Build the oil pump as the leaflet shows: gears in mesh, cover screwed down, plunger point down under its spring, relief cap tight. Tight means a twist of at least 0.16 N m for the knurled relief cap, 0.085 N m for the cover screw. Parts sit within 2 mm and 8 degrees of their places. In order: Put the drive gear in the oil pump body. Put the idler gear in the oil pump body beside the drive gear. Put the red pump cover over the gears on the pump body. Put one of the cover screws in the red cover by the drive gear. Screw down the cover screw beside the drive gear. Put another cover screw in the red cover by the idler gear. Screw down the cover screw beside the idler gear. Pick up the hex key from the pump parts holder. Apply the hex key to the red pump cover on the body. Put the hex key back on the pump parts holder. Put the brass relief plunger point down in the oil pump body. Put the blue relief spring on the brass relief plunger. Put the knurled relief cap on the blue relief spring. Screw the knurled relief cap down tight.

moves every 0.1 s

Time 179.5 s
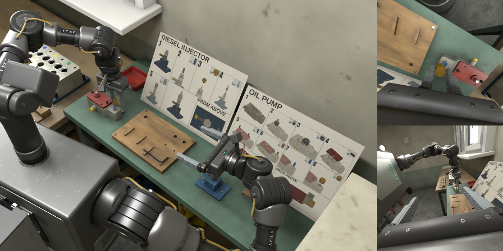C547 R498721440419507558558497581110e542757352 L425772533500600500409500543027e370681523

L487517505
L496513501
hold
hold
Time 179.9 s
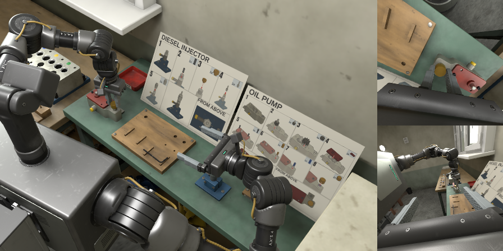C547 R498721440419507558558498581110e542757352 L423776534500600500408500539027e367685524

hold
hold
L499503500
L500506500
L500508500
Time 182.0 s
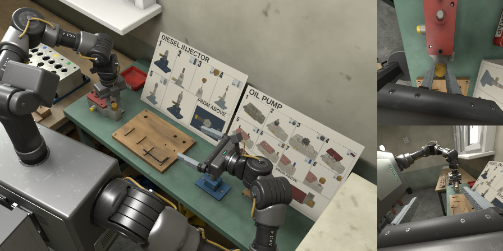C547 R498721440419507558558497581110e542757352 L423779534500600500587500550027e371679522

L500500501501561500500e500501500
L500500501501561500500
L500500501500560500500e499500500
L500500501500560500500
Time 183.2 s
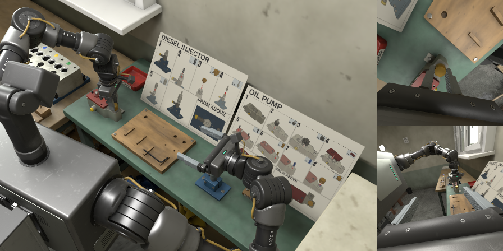C547 R498721440419507558558498581110e542757352 L423779534499600500465500406027e371678522

L501500500500560500500e500500500
L501500500500561500500e498502501
L501500500500561500500
L501500500500557500500
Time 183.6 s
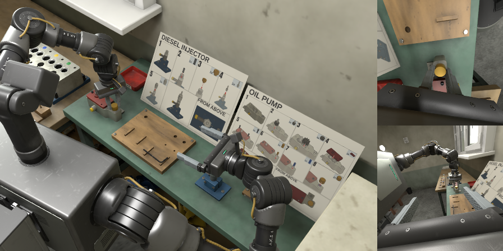C547 R498721440419507558558497581110e542757352 L423779534500600500408500461027e371678522

L500500500500538500500
hold
hold
hold
L500500500500500500510
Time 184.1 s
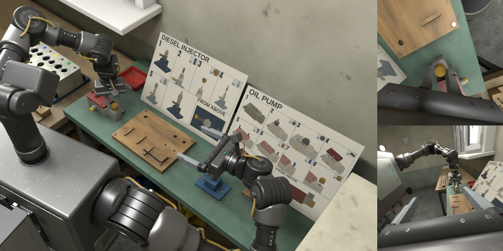C547 R498721440419507558558498581110e542757352 L423779534500600500401500484027e372677521

L500500500500500500508
hold
hold
L499500500500499500500
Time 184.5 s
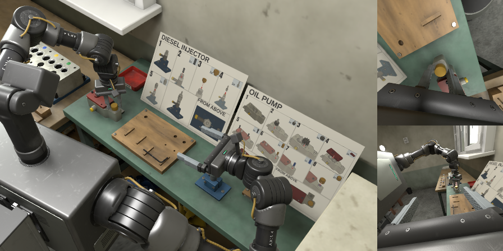C547 R498721440419507558558497581110e542757352 L423779534500600500401500484035e372677521

L499500499500492500500
L500500499500483500500
L501500499500466500500
L500500500500450500500
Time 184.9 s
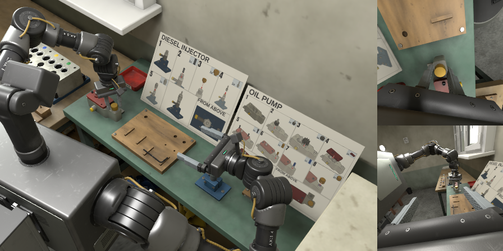C547 R498721440419507558558497581110e542757352 L423779534500600500411500454035e372678522

L500500500500441499500
L500500500500439499500e494510503
L499500500500440500500
L500499500500439500500
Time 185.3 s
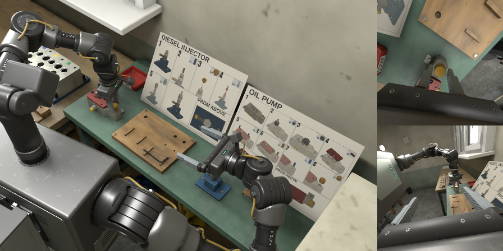C547 R498721440419507558558497581110e542757352 L423779534500600500473500404035e369682523

L500500500500439500500
L500500500500439500500
L500500500500440500500e499507501
L500500500500440500500e500500500
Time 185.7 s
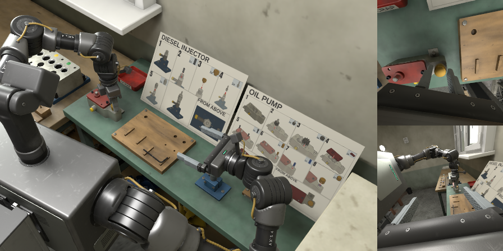C547 R498721440419507558558498581110e542757352 L423779534500600500544500410035e368687524

L500500500500440500500
L500500500500439500500e499498500
L499500500500439500500
L500500500500440500500e502496499
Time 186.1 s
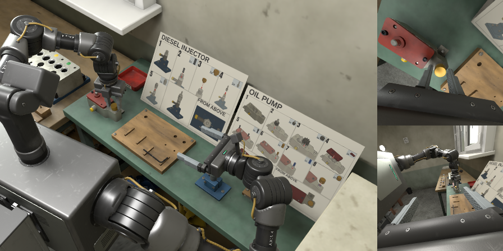C547 R498721440419507558558497581110e542757352 L423779534500600500598500480035e368687524

L500500500500439500500e500499500
L500500499500439500500e500500500
L500499499500439500500e500500500
L500500500500439500500
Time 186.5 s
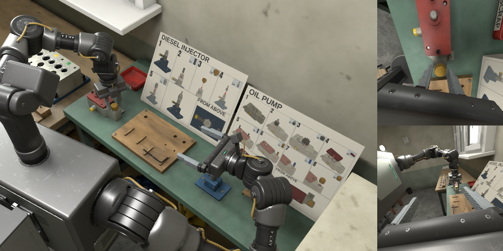C547 R498721440419507558558498581110e542757352 L423779534500600500581500558035e368687524

L500500500500439500500e500500500
L500500500500439500500e500499500
L500500500500440500500e500499500
L500500500500440500500e500499500
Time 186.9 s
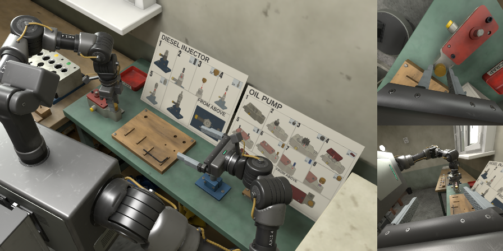C547 R498721440419507558558497581110e542757352 L423779534500600500513500599035e368687524

L499500500500439500500
L500500500500443500500e502496499
L499500500500462500500
L500499500500483500500
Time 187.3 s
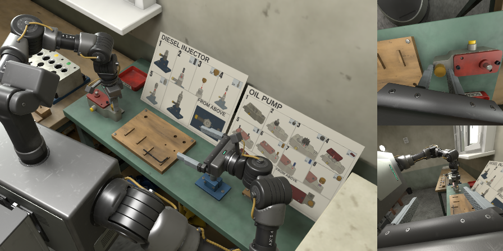C547 R498721440419507558558498581110e542757352 L423779534500600500451499587035e368686524

hold
L500500500500500500465
hold
hold
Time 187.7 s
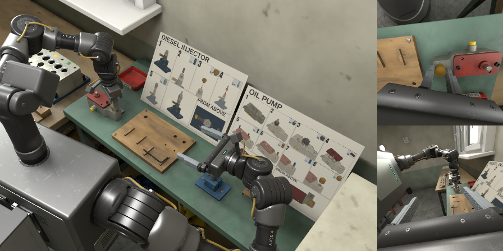C547 R498721440419507558558497581110e542757352 L423779534500600500450500587027e368686524

hold
L500500500500504500500
L500500500500522500500
L500500500500542500500e503490498
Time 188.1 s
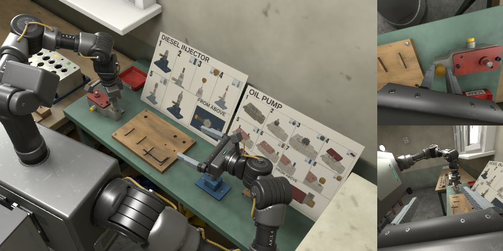C547 R498721440419507558558497581110e542757352 L423779534500600500466500594027e368686524

L500500500500554500500
L500500500500557500500
L500500500500558500500e505488497
L500500500500558500500
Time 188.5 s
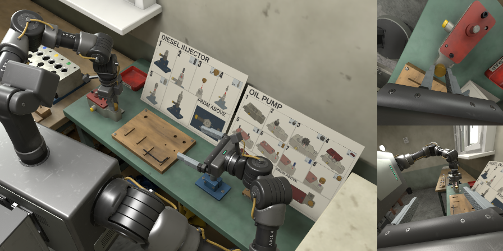C547 R498721440419507558558497581110e542757352 L423779534500600500542500591027e370681523

L500500500500558500500
L500500500500557501500e502497499
L500500500500558501500
L500500500500558500500e500501500
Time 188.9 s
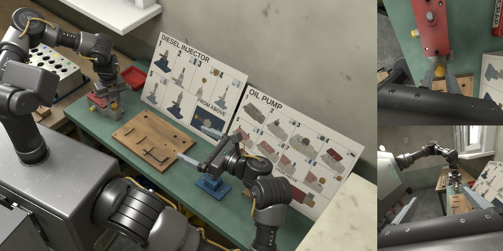C547 R498721440419507558558498581110e542757352 L423779534500600500593500536027e371679522

L500500500500558500500
L500500500500557500500e499503501
L500500500500558500500
L500500500500558500500e500500500
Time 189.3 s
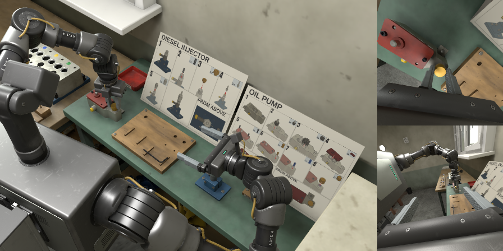C547 R498721440419507558558497581110e542757352 L423779534500600500591500460027e371679522

L500499500500558500500e500501500
L500499500500557500500
L500499500500557500500e500500500
L500499500501558500500
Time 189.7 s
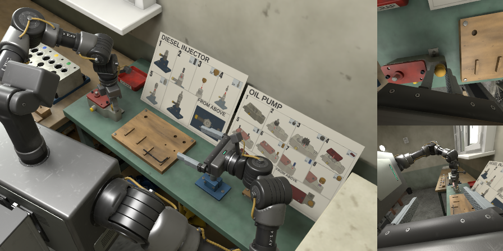C547 R498721440419507558558498581110e542757352 L423779534500600500537500407027e371678522

L500499500500558500500e499503501
L500499500500558500500
L500499500500557500500e499503501
L500499500500558500500
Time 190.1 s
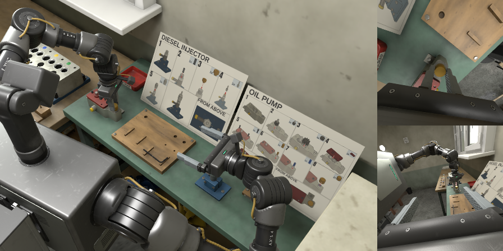C547 R498721440419507558558497581110e542757352 L423779534500600500461500408027e371679522

L500499500500558500500e500500500
L500499500500558500500
L500499500500557500500
L500499500500554500500
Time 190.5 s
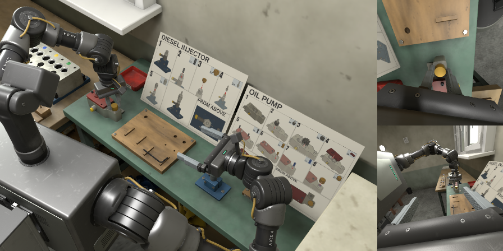C547 R498721440419507558558497581110e542757352 L423779534500600500407500462027e372678521

L500499500500537500500
hold
hold
hold
L500499500500500500510
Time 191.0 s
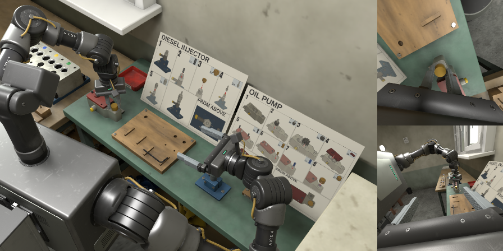C547 R498721440419507558558498581110e542757352 L423779534500600500401500484027e373676521

L500499500500500500508
hold
hold
L499500500500499500500
L499501500500492500500
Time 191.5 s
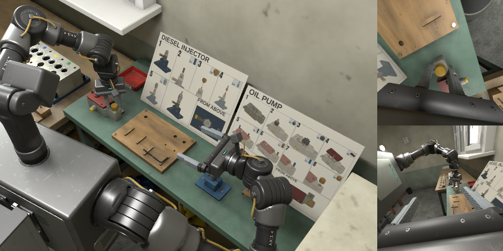C547 R498721440419507558558497581110e542757352 L423779534500600500401500484035e373676521

L500501499500482500500
L500501499500465500500
L500500500500451500500
L500500500500442500500
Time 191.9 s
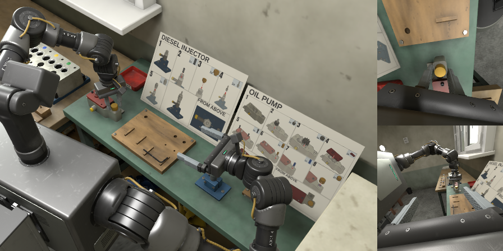C547 R498721440419507558558497581110e542757352 L423779534500600500416500445035e371678522

L500500500500440500500
L500500501501439500500
L500500500500439500500
L500500500500439500500
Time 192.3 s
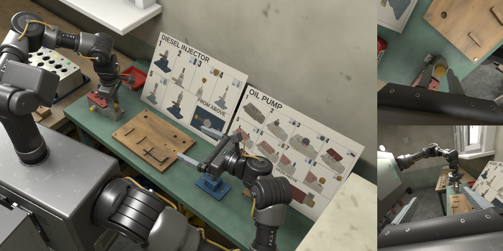C547 R498721440419507558558497581110e542757352 L423779534500600500483500401035e369684523

L500500500500440500500
L499500500500440500500e498507501
L499500500500439500500e499500500
L500500500500439500500
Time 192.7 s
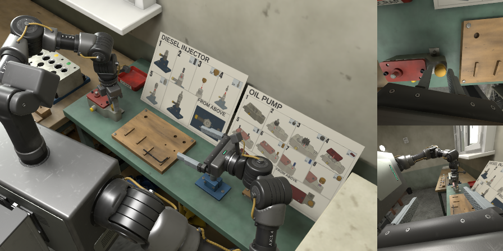C547 R498721440419507558558498581110e542757352 L423779534500600500561500420035e368687524

L501500499500439500500e500498500
L500500499500439500500
L500500500500440500500e502496499
L500500500500439500500
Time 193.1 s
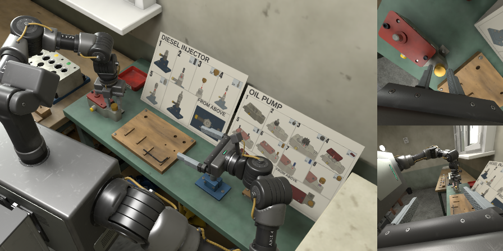C547 R498721440419507558558498581110e542757352 L423779534500600500600500491035e368687524

L500500500500440500500e500500500
L500499500500439500500e500498500
L499500500500439500500
L500500500500439500500e500499500
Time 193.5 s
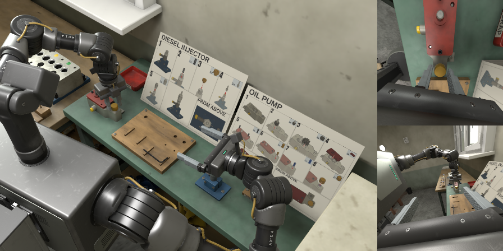C547 R498721440419507558558497581110e542757352 L423779534500600500581500558035e368687524

L500500500500440500500e500501500
L500500500500440500500e500501500
L500500499500439500500e499499500
L499500500500439500500
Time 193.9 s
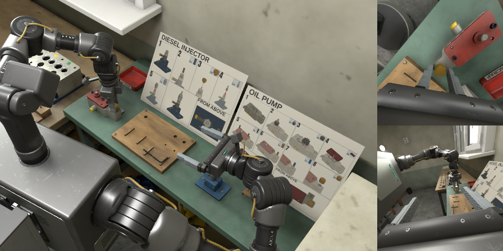C547 R498721440419507558558498581110e542757352 L423779534500600500503500600035e368687524

L500499500500442500500e503496499
L500500500499462500500
L500500500500484500500
hold
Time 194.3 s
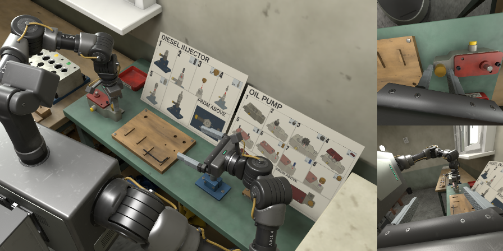C547 R498721440419507558558498581110e542757352 L423779534500600500451500587035e368686524

L500500500500500500465
hold
hold
hold
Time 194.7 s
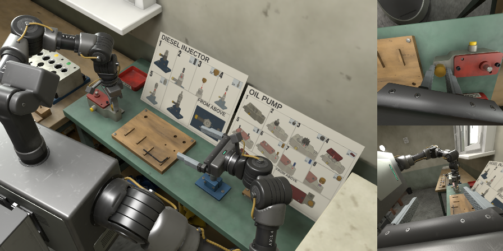C547 R498721440419507558558497581110e542757352 L423779534500600500450500587027e368686524

L500499500500504500500
L500499500500522500500e501493499
L500499500500542500500
L500499500500554500500
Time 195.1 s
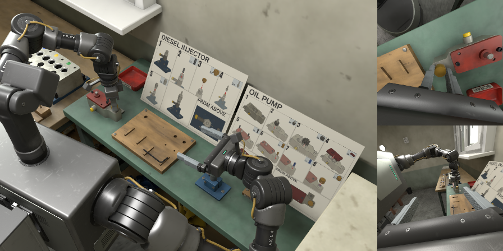C547 R498721440419507558558497581110e542757352 L423779534500600500484500599027e369685523

L500499500500557500500e504488497
L500499500500558500500
L500499500500558500500
L500499500500558500500
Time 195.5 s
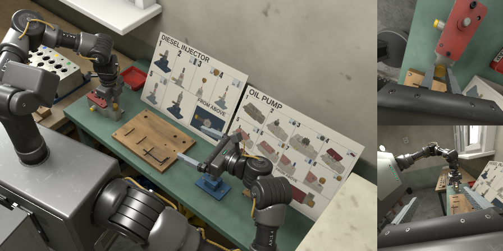C547 R498721440419507558558498581110e542757352 L423779534500600500558500581027e370681522

L500499500500557500500e502495499
L500499500500557500500
L500499500500557500500e500500500
L500499500500558500500
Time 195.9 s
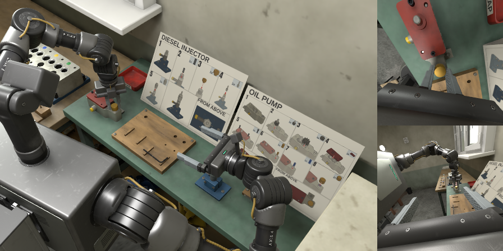C547 R498721440419507558558498581110e542757352 L423779534500600500599500517027e371679522

L500499500500558500500e500500500
L500499500500558500500
L500499500500558500500e500500500
L500499500501558500500e500501500
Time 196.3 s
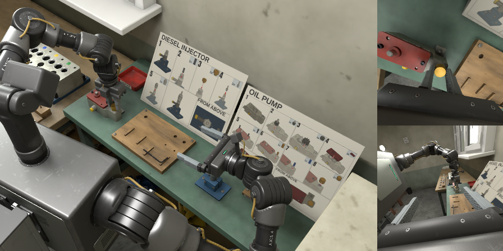C547 R498721440419507558558498581110e542757352 L423779534500600500582500442027e371678522

L500499500501557500500
L500499500500557500500e500500500
L500499500500558500500
L500499500500558500500e499502501
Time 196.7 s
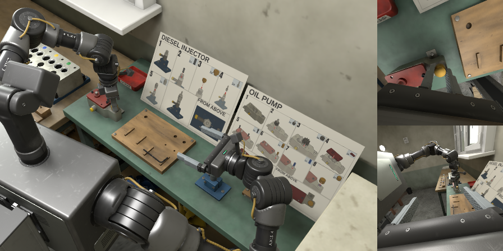C547 R498721440419507558558497581110e542757352 L423779534500600500528500404027e371679522

L500499500501558500500
L500499500500558500500e498502501
L500499500500558500500
L500499500500558500500e499501500
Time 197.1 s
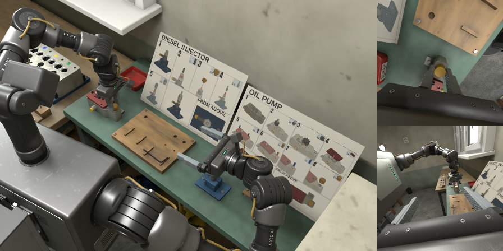C547 R498721440419507558558498581110e542757352 L423779534500600500443500418027e371679522

L500498500500558500500e499500500
L500498500500558500500
L500498500500555500500
L500498500501536500500
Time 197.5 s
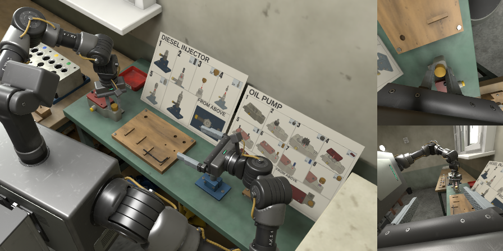C547 R498721440419507558558497581110e542757352 L423779534500600500403500478027e372678522

L500498500501516500500
hold
hold
hold
L500498500500500500510
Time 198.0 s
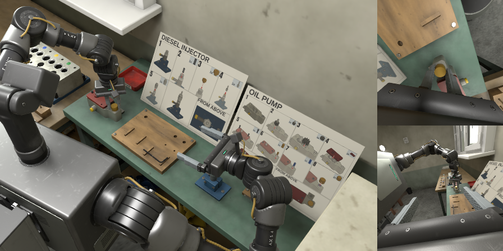C547 R498721440419507558558498581110e542757352 L423779534500600500401500484027e372677521

L500498500500500500508
hold
hold
L499501499500495500500
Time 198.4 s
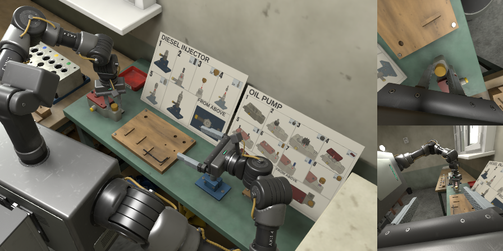C547 R498721440419507558558497581110e542757352 L423779534500600500401500484035e372677521

L499502500500488500500
L500502500500474500500
L500501500500458500500
L500500499500445500500
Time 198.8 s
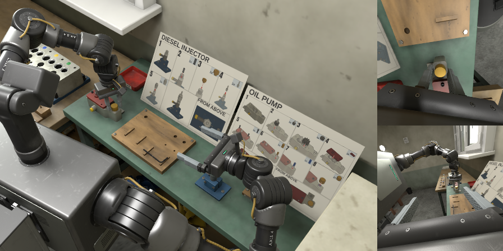C547 R498721440419507558558498581110e542757352 L423779534500600500416500446035e371679522

L499500500500440500500
L499500500500439500500
L499500500500439500500e497509502
L500500500500439500500
